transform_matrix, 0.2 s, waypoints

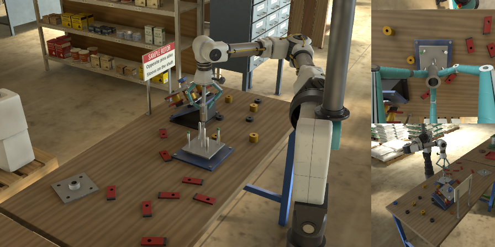R 463 -430 191, 0 0 -100, 71 71 0, 25, tips 0 -18 166, 16 10 167, -18 10 167. Base. Camera 44 1062 988, 28 -83 -48, -95 -31 -1
matrix: -0.706 0.708 -0.001 0.463 0.708 0.706 0.002 -0.430 0.003 0.001 -1.000 0.191; gripper: 0.025; thumb: 0.000 -0.018 0.166; index: 0.016 0.010 0.167; middle: -0.018 0.010 0.167
base: 0.000 0.000 0.000

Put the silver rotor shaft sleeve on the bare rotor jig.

matrix: -0.706 0.708 0.008 0.463 0.708 0.706 0.009 -0.429 0.000 0.012 -1.000 0.190; gripper: 0.010; thumb: 0.000 -0.007 0.160; index: 0.002 0.002 0.158; middle: -0.002 0.001 0.158
